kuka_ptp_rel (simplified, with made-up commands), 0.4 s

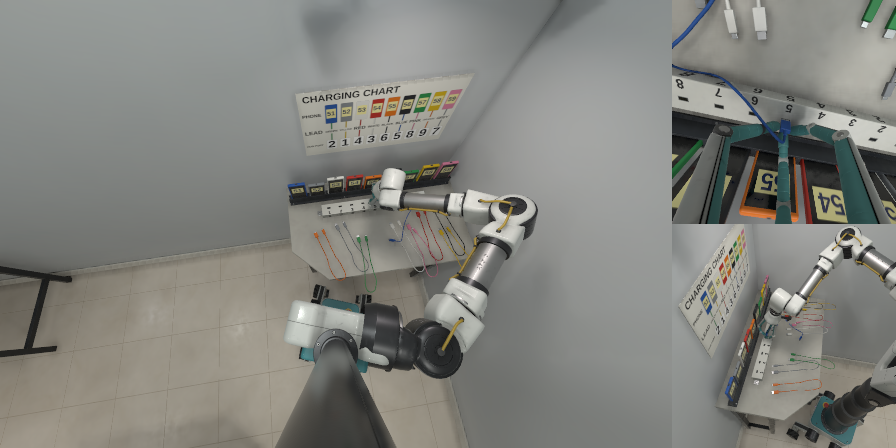R joints 95 32 -123 110 68 -52 -6, 589 -64 55, 23 12 -96, -8 99 10, 8, tips 0 -13 199, 6 13 199, -4 1 197. Torso joints 450. Base. Camera 35 4 1100, 35 7 -93, 20 -98 0

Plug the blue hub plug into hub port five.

PTP_REL {A1 -0.01, A2 0.03, A3 0.02, A4 0.05, A5 -0.05, A6 -0.03, A7 0.04}
GRIP(23.6)
SET_thumb({thumb_x 0.0, thumb_y -7.5, thumb_z 0.4})
SET_index({index_x 9.0, index_y 0.6, index_z 0.4})
SET_middle({middle_x -11.0, middle_y 6.0, middle_z 1.2})
